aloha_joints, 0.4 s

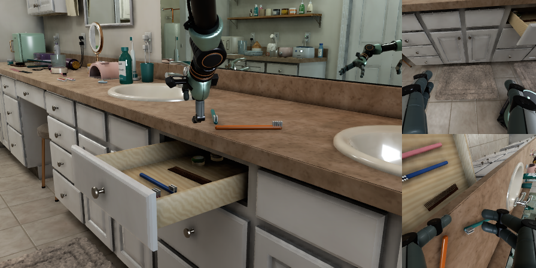R joints -41 83 91 -27 15 93, 464 -524 220, 68 25 -69, 63 29 72, 50, tips 0 -39 139, 12 28 131, -12 28 131. L joints -15 38 95 82 -46 21, 473 306 161, 56 -54 -63, -74 -67 -9, 126, tips 0 75 145, 12 -74 147, -12 -74 147. Torso joints 773. Camera -545 -671 407, 96 12 -25, 12 -99 0
[-0.256, 0.659, 1.666, 1.428, -0.804, 0.363, 1.00, 0.000, 0.075, 0.145, 0.012, -0.074, 0.147, -0.012, -0.074, 0.147, -0.709, 1.444, 1.583, -0.471, 0.255, 1.618, 0.40, 0.000, -0.039, 0.139, 0.012, 0.028, 0.131, -0.012, 0.028, 0.131, 0.773]

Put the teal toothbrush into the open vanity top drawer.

[-0.256, 0.661, 1.669, 1.427, -0.805, 0.367, 1.00, 0.000, 0.075, 0.145, 0.012, -0.074, 0.147, -0.012, -0.074, 0.147, -0.672, 1.347, 1.672, -0.267, -0.041, 1.671, 0.30, 0.000, -0.032, 0.135, 0.012, 0.022, 0.129, -0.012, 0.022, 0.129, 0.771]
